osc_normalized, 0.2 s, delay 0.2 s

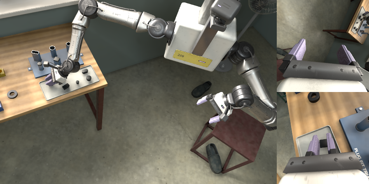R 353 -748 43, 40 -66 -63, -85 -52 0, 23. L 427 83 318, 17 -54 -83, -51 -77 39, 94. Camera 968 -264 1175, -53 2 -85, -22 96 16

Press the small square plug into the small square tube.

[-0.062, 0.007, 0.150, 0.000, 0.000, -0.083, 1.00, 0.000, 0.000, 0.000, 0.000, 0.000, 0.000, -1.00]
